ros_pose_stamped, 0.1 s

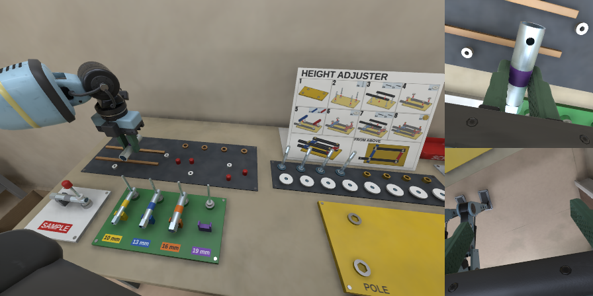R 322 -500 1098, 0 0 -100, 0 -100 0, 110. L 501 417 885, 1 1 -100, 19 -98 -1, 21. Base. Head 18 43. Camera 215 26 1247, 70 23 -68, 31 -95 0
right_pose: {position: {x: 0.3224, y: -0.5002, z: 1.0977}, orientation: {x: 1.000, y: -0.001, z: 0.001, w: 0.000}}
right_gripper: {position: 0.1100}
left_pose: {position: {x: 0.5011, y: 0.4172, z: 0.8853}, orientation: {x: -0.996, y: -0.094, z: -0.004, w: 0.004}}
left_gripper: {position: 0.0211}
base: {forward: 0.0000, left: 0.0000, turn_left: 0.000}
head: {pan: 0.318, tilt: 0.745}

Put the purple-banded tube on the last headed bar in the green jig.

right_pose: {position: {x: 0.3223, y: -0.5003, z: 1.0977}, orientation: {x: 1.000, y: -0.001, z: 0.001, w: 0.000}}
left_pose: {position: {x: 0.4836, y: 0.3713, z: 0.9045}, orientation: {x: -0.996, y: -0.093, z: -0.001, w: 0.001}}
left_gripper: {position: 0.0000}
base: {forward: -0.0001, left: 0.0002, turn_left: 0.000}
head: {pan: 0.316, tilt: 0.745}
